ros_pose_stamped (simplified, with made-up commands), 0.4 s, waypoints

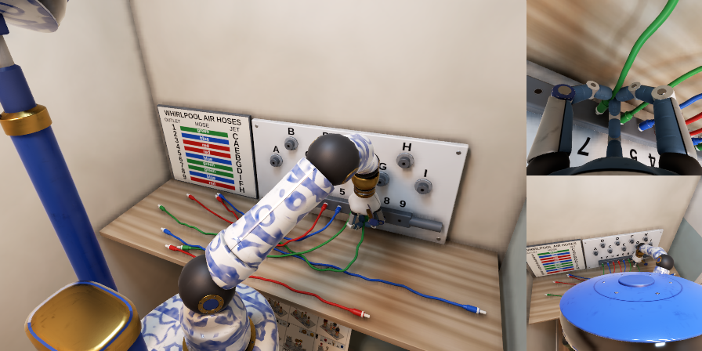R 600 -163 948, 21 2 -98, -3 100 1, 6, tips 0 -12 132, 8 6 132, -9 6 133. Base. Camera -285 -366 1655, 73 46 -50, 50 -87 -7
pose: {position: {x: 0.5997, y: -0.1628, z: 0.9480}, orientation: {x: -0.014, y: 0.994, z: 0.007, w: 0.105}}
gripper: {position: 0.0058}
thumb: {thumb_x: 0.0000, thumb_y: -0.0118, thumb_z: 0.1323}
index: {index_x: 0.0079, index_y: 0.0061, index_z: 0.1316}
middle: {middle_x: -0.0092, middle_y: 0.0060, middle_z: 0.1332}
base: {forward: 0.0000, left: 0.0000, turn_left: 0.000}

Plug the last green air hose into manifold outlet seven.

pose: {position: {x: 0.6204, y: -0.1631, z: 0.9470}, orientation: {x: -0.014, y: 0.994, z: 0.007, w: 0.106}}
gripper: {position: 0.0099}
thumb: {thumb_x: 0.0000, thumb_y: 0.0073, thumb_z: 0.1172}
index: {index_x: -0.0132, index_y: -0.0079, index_z: 0.1094}
middle: {middle_x: 0.0149, middle_y: -0.0082, middle_z: 0.1081}
base: {forward: 0.0001, left: 0.0000, turn_left: 0.000}
